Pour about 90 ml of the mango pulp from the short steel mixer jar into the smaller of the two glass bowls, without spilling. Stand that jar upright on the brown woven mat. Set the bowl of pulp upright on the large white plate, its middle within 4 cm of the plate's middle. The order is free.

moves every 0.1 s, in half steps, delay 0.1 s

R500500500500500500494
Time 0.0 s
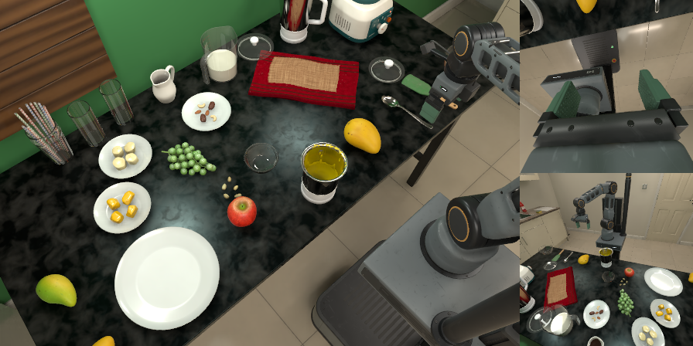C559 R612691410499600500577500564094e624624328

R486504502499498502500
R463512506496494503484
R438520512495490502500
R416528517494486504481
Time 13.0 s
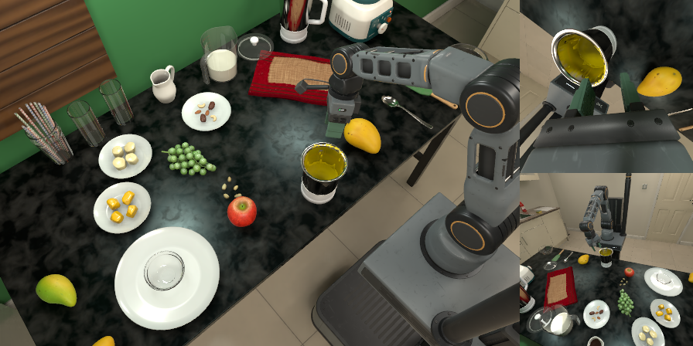C559 R550713411489596474508527596042e603629364

hold
hold
R498506499501504507500
R499512497503506517500
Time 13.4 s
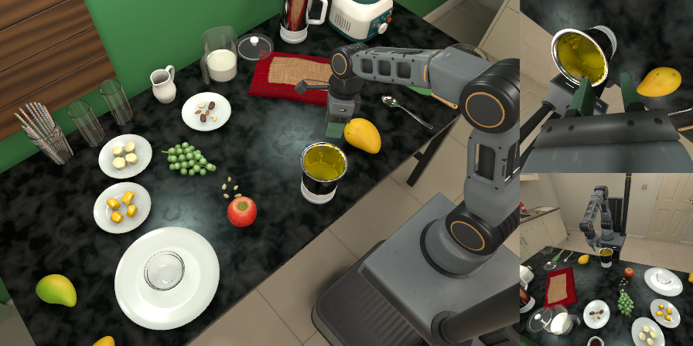C559 R550713411487596474508527596042e604629364

R498518495503506526500
R496522494503508530500
R496524494502510532500
R497524492503510535500
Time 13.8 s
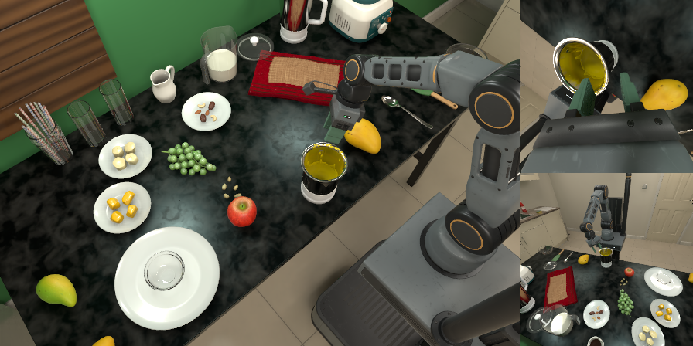C559 R549718409465591478508527596042e607627362

R495528491503510535500
R491532491502508528500
R482538491501504516500
R473544491501502507500
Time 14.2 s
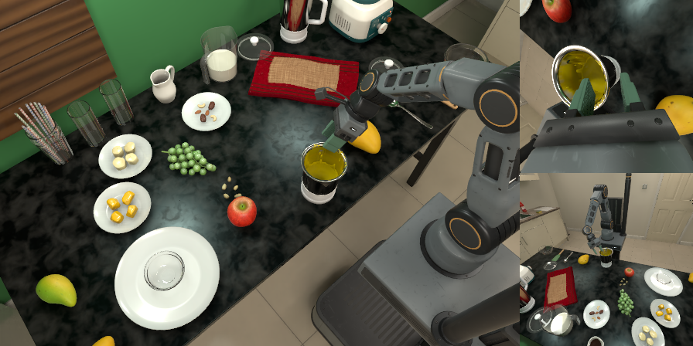C559 R547725408447582481507527596042e607628364

R475540492
R481530493
R491514496
hold
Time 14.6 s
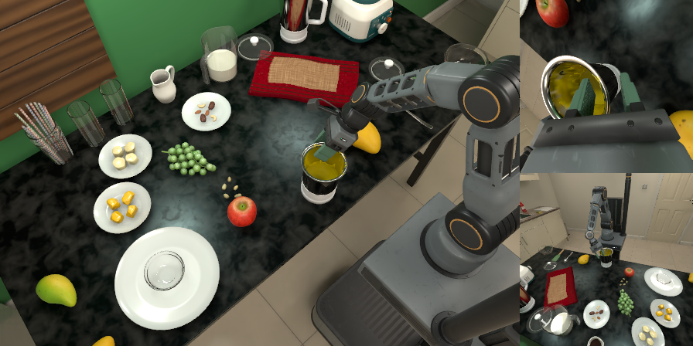C559 R543731406446582482508527596042e603630368

hold
R500500500500500500460
R500500500500500500460
R500500500500500500460
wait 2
R500500500500500500466
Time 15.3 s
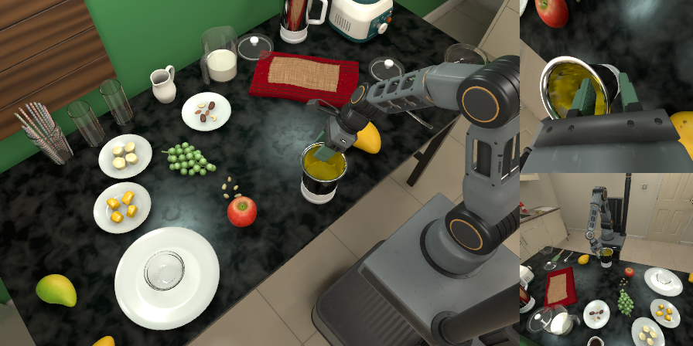C559 R543731406446582482508527596030e603630368

hold
hold
R500496500
R500482500
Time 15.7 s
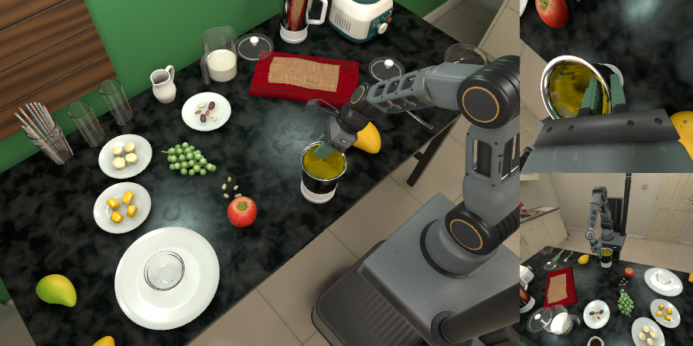C559 R543731406446582482508526596016e603630367

R499466502
R500460500
R500466500
R500478500
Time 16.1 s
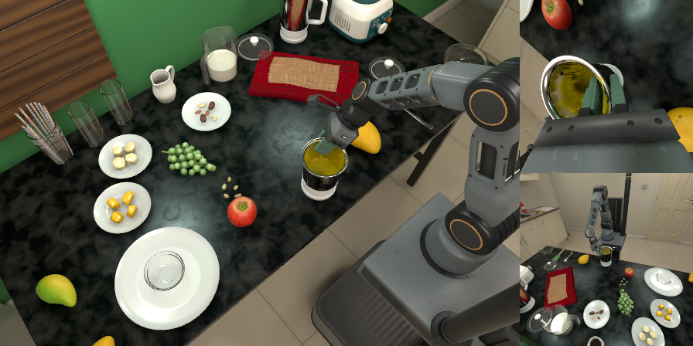C559 R543725406446582482508526596016e606628363

hold
hold
hold
R491476496
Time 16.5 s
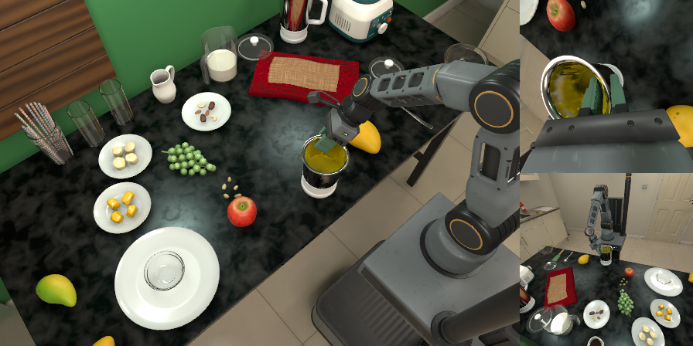C559 R543724406446582482508526596016e606628363

R478452491502498501500
R457434483504496502500
R441430475505494503500
R422438468510492503500
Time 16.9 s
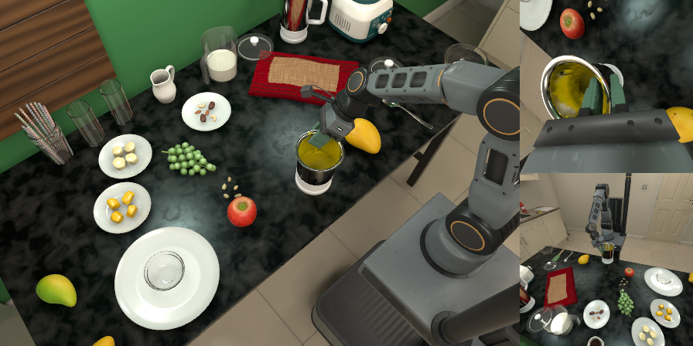C559 R534712403446583484505523597016e608626357

R409452462511492501500
R402468459511492501500
R400482458510492503500
R399488457512490504500
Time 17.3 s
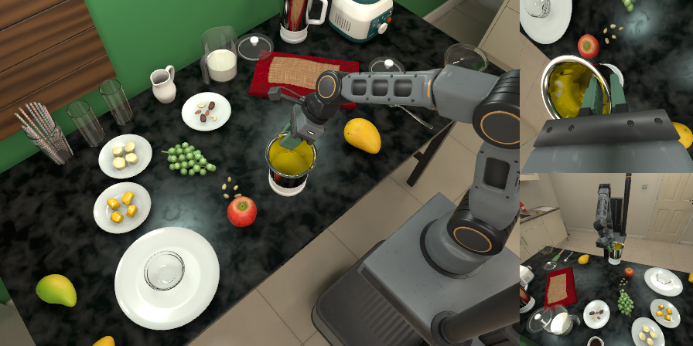C559 R513705394446584488499513599016e602627355

R399488457513490502500
R399488457511490501500
R399490457510490503500
R399490457512490504500
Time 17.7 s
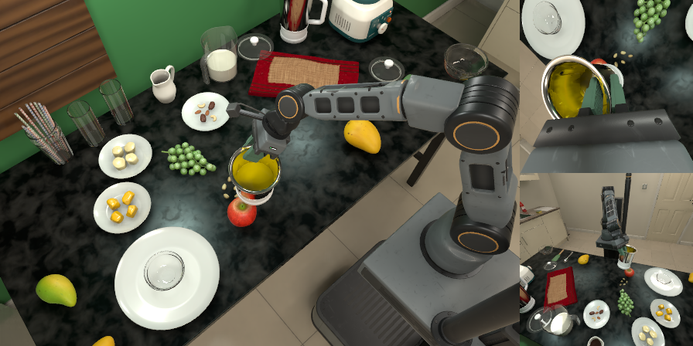C559 R491703384447584492491504600016e590631355

R397490456513492502500
R397490456513492502500
R397490456513490502500
R399492457513490502500
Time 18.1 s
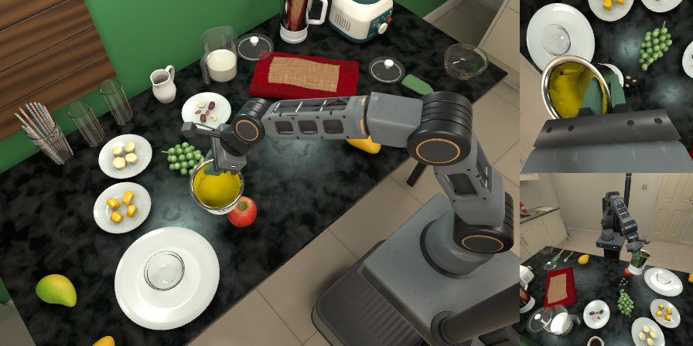C559 R469701374447584498485493599016e575640354

R399494457516490503500
R402504454522492506500
R409512453528494507500
R426522455534494508500
